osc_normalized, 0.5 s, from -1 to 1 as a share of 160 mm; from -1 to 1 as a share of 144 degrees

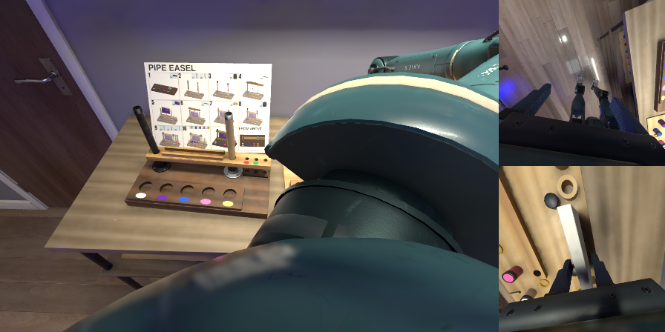R 99 -722 116, -1 0 -100, 54 -84 -1, 36. L 376 180 337, 0 0 -100, 0 -100 0, 110. Base. Head -56 48. Camera 73 -65 582, 37 -55 -74, -83 -56 0

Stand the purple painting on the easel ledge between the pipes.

[0.000, 0.000, 0.000, 0.000, 0.000, 0.000, 1.00, 0.000, 0.000, 0.000, 0.000, 0.000, 0.000, -1.00, 0.000, 0.000, 0.000, 0.000, 0.000]
